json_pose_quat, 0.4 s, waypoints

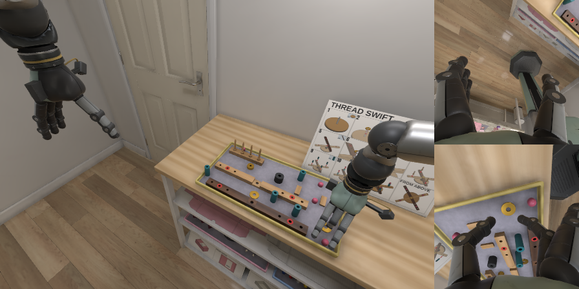R 493 -309 67, 0 0 -100, -82 58 0, 39, tips 0 -29 145, 23 102 130, 0 27 146, -23 102 130. L 470 366 355, 0 0 -100, 0 -100 0, 126, tips 0 76 145, 23 -74 147, 0 -74 147, -23 -74 147. Base. Camera 140 9 616, 77 9 -64, 11 -99 0
{"right": {"position": [0.493, -0.309, 0.067], "rotation": [0.001, -0.459, 0.888, 0.000], "gripper": 0.039, "thumb": [0.000, -0.029, 0.145], "index": [0.023, 0.102, 0.130], "middle": [0.000, 0.027, 0.146], "ring": [-0.023, 0.102, 0.130]}, "left": {"position": [0.470, 0.366, 0.355], "rotation": [0.000, 1.000, 0.000, -0.001], "gripper": 0.126, "thumb": [0.000, 0.076, 0.145], "index": [0.023, -0.074, 0.147], "middle": [0.000, -0.074, 0.147], "ring": [-0.023, -0.074, 0.147]}, "base": [0.000, 0.000, 0.000]}

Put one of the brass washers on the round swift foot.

{"right": {"position": [0.490, -0.304, 0.019], "rotation": [0.000, -0.463, 0.886, 0.001], "gripper": 0.038, "index": [0.023, 0.103, 0.129], "middle": [0.000, 0.027, 0.147], "ring": [-0.023, 0.103, 0.129]}, "left": {"rotation": [0.001, 1.000, 0.000, -0.001]}}
